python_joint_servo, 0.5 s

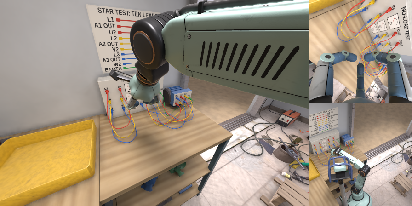R joints -23 -23 98 -21 58 86, 443 81 1110, 62 0 -79, 39 -87 31, 20, tips 0 -18 133, 16 9 133, -16 9 132. Torso joints 40. Base. Head -24 30. Camera 100 173 1307, 79 -35 -51, -41 -91 0
arm.servo_j([-0.399, -0.405, 1.702, -0.373, 1.010, 1.507])
arm.gripper.move(0.020)
arm.move_thumb(0.000, -0.018, 0.133)
arm.move_index(0.016, 0.009, 0.133)
arm.move_middle(-0.016, 0.009, 0.132)
torso.move(0.040)
base.move(0.000, 0.000, 0.000)
head.move(-0.420, 0.532)

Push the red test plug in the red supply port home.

finish()
